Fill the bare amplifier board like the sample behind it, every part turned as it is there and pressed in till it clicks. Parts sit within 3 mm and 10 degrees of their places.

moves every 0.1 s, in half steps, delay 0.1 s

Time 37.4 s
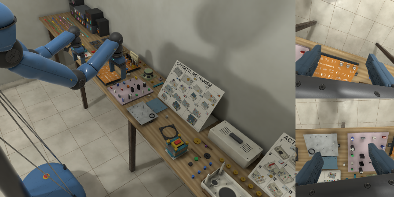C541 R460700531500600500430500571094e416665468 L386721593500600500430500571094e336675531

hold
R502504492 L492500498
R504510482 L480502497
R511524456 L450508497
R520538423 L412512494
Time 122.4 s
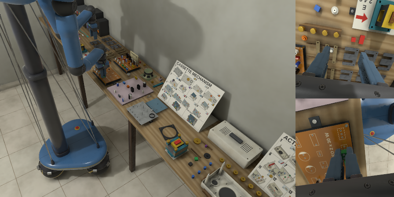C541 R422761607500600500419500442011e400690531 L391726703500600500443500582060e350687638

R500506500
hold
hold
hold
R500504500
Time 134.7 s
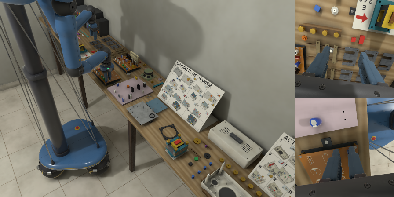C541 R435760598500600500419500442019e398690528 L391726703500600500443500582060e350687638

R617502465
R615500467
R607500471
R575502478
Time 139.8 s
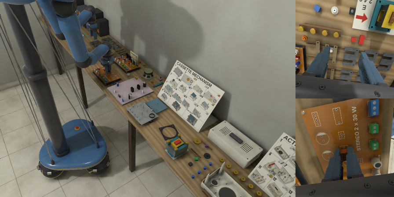C541 R430762624500600500419500441014e405688549 L391726703500600500443500582060e350687638

R500508500
R500510500
R500510500
R500512500
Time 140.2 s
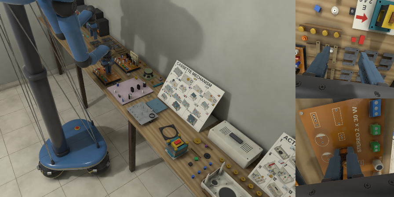C541 R430763624500600500419500441014e406688550 L391726703500600500443500582060e350687638

R500516500
R500520500
R500524500
R500528498
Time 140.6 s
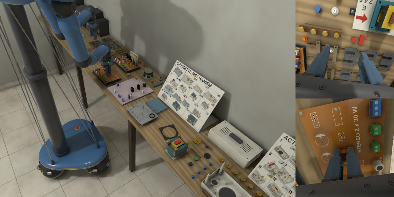C541 R430764624500600500419500441014e406688550 L391726702500600500443500582060e350687638

R500530498
R500532498
hold
hold
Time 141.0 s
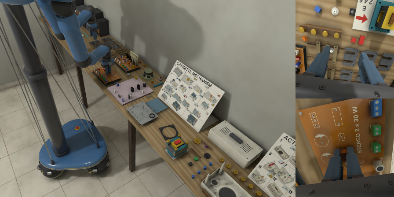C541 R430764624501600500419501441014e406688550 L390726702500600500443500582060e350687638

R500532498
R500532498
R500534498
R500536498
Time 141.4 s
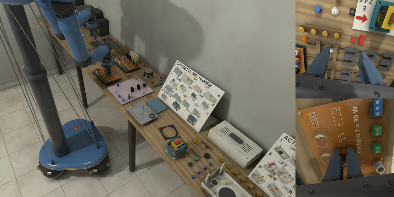C541 R430765624500600500419500441014e406688550 L390726702500600500443500582060e350687638

hold
hold
R500518498
R498504498500500502510
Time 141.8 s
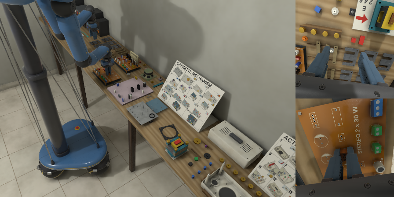C541 R430765624501600500419500441014e406688551 L390726702500600500443500582060e350687638

R498500498500500502508
hold
hold
R498496498
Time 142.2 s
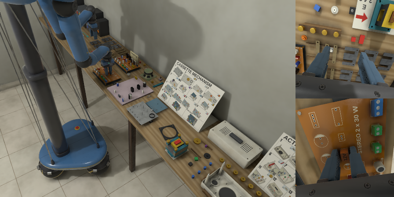C541 R430765624500600500419500441023e406688549 L391726703500600500443500582060e350688638

R500488498
R502482498
R506478490
R511478474
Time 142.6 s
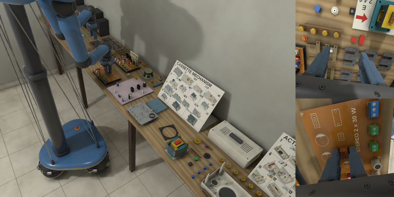C541 R430762623500600500419500441022e405688549 L391726703500600500443500582060e350687638

R524486443500500500503
R536496413
R543500397
R545502391
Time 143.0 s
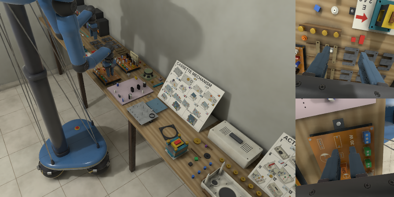C541 R436759609499600500419500441023e403690539 L391726703500600500443500582060e350687638

R547502389
R547500391
R547500391
R547502391
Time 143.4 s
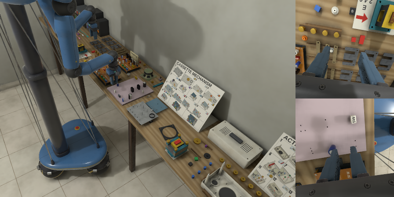C541 R446759584499600501419500441025e395690525 L391726703500600500443500582060e350687638

R545502393
R541502403
R530502433
R517502462
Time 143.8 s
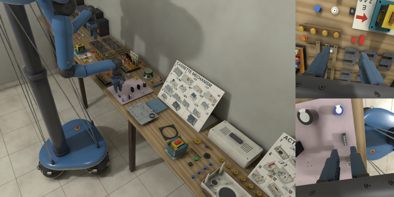C541 R456759561499600501419500441025e386689524 L391726703500600500443500582060e350687638

R508502484
R504502496
hold
hold
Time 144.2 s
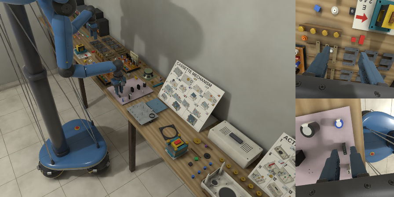C541 R457760559500600500419500441025e386689524 L391726703500600500443500582060e350687638

hold
R500506500
R500512500
R500522500
R500532500
